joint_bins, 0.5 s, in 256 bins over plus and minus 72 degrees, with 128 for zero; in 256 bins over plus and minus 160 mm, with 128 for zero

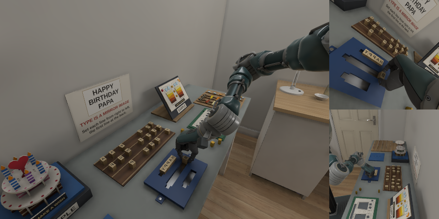R joints 45 60 -89 130 12 -81 101, 384 -171 832, -3 2 -100, 95 -32 -4, 9, tips 15 30 124, 15 62 125, 7 45 62, -10 43 56, -22 42 51. Torso joints 751. Base. Camera 344 265 1284, 24 -84 -49, -96 -28 1

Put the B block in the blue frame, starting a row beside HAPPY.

126 128 127 128 123 127 130 0 128 121 130 127 134 130 128 128 128 128 128 128 128 128 128 128 128 128 128
